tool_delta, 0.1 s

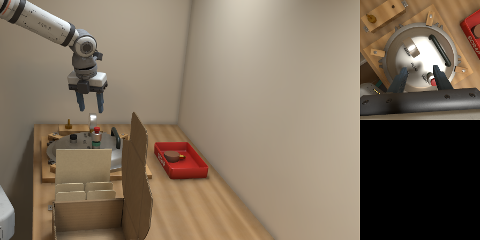R -238 433 1333, 12 96 26, 98 -7 -19, 52. Camera 615, 4 31 95, 99 -11 0

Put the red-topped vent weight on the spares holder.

R479505492495513514500
